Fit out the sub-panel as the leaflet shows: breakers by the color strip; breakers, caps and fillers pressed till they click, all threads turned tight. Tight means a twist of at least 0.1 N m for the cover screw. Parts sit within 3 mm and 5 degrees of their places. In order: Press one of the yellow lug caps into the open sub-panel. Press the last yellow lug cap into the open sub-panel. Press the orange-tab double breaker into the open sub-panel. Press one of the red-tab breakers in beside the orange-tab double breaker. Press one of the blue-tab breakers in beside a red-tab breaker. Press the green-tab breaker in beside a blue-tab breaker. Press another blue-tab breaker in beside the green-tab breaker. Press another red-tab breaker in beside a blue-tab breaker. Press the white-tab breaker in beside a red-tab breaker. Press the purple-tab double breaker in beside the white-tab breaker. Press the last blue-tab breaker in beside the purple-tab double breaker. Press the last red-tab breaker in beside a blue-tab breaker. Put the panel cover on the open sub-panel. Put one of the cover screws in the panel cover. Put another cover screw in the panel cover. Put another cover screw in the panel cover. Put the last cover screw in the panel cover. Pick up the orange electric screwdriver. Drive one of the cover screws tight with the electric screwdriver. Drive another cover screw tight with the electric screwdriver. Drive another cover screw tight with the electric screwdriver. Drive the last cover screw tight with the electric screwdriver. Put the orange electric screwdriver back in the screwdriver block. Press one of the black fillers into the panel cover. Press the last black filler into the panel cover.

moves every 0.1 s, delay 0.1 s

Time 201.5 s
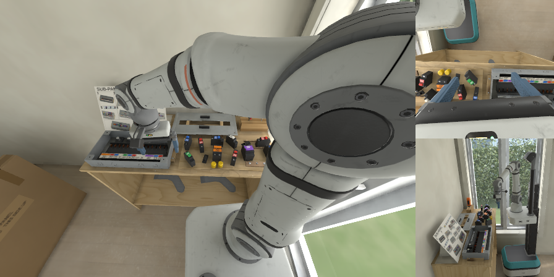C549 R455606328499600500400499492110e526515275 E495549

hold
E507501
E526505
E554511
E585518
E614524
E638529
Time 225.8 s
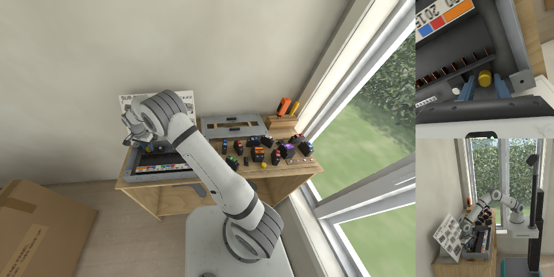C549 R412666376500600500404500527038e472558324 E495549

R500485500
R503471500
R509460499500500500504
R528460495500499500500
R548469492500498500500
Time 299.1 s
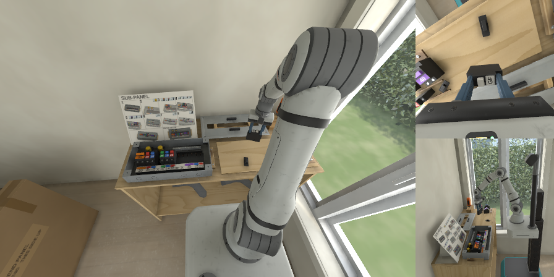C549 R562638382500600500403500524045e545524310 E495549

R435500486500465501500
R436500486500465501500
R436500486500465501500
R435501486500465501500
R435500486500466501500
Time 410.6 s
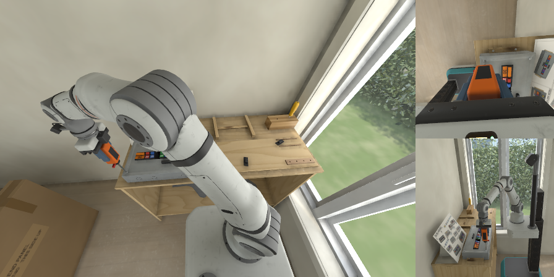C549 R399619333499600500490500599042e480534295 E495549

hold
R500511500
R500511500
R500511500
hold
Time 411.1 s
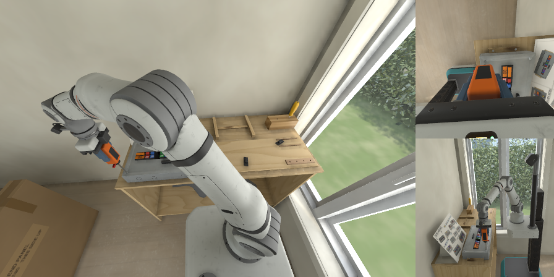C549 R399619333499600500490500599042e480534295 E495549

R500511500
R500511500
hold
hold
hold
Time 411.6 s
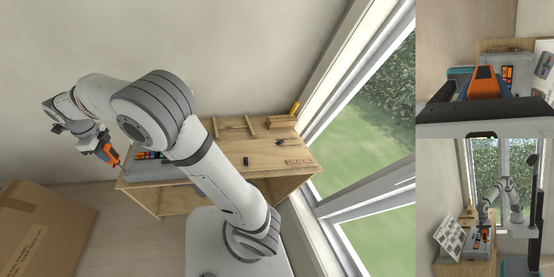C549 R399619333499600500488500599042e480534295 E495549

R500503500
R500495500
R501489500
R505483500
R519478501
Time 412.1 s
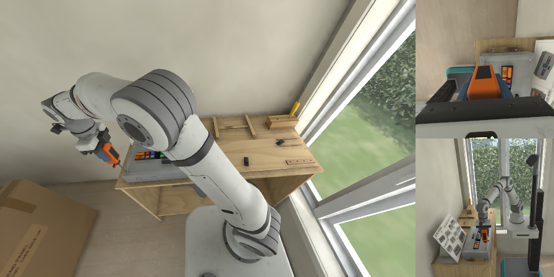C549 R399619333500600500488500599042e481534294 E495549

R536474502
R553480503
R557498505
R561502506
R565500505
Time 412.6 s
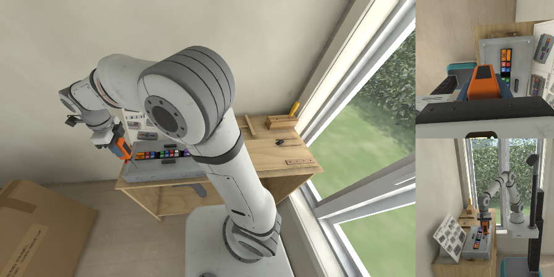C549 R418612335499600500490500599042e496525291 E495549

R565499505
R563500505
R563500505
R564499505
R563499505
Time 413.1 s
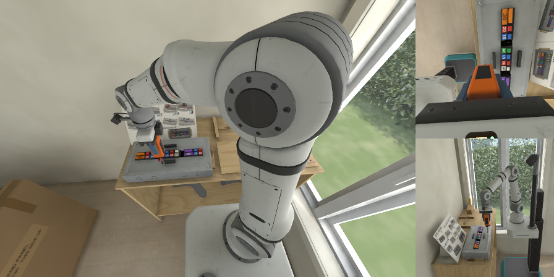C549 R455612338499600500490500599042e522516280 E495549

R563500505
R563500505
R561500505
R554499504
R544499504
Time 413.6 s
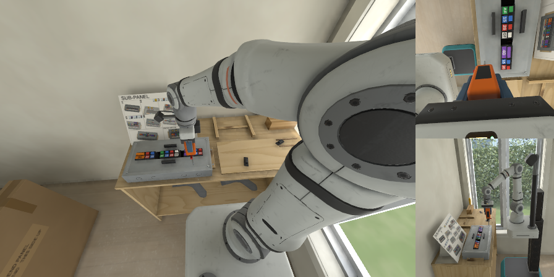C549 R484612340499600500490500599042e533515270 E495549

R531500503
R519500502
R508500501
hold
R500499500
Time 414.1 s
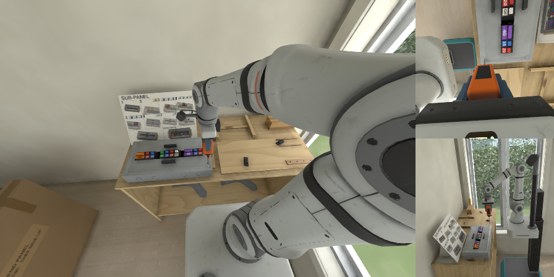C549 R499612341500600500490500599042e536515265 E495549

hold
hold
R501503501
R501507501
R501509501
R500509500
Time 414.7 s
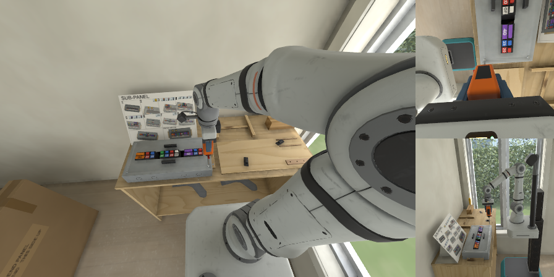C549 R500615342500600500490500599042e536515266 E495549

R500507500
R500505500
R500505500
R500508500
R500511500
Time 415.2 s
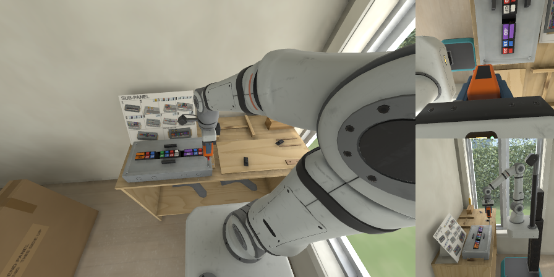C549 R499617342500600500490500599042e535515268 E495549

R500512500
R501513500
hold
hold
R500513500
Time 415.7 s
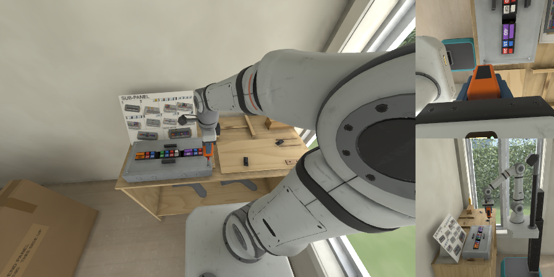C549 R499617342500600500489500599042e535515268 E495549

hold
hold
hold
R501513500
hold
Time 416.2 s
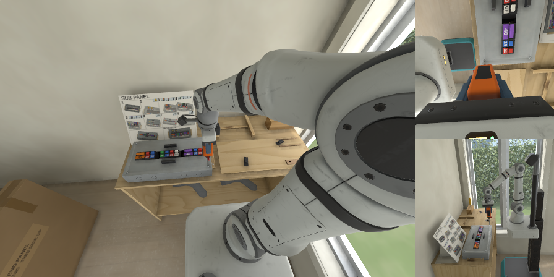C549 R499618342500600500490500599042e535515268 E495549

hold
hold
R500513500
hold
hold
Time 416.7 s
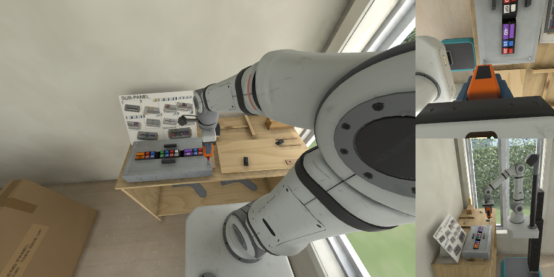C549 R499618342500600500490500599042e534515268 E495549

hold
hold
R501513500
hold
hold
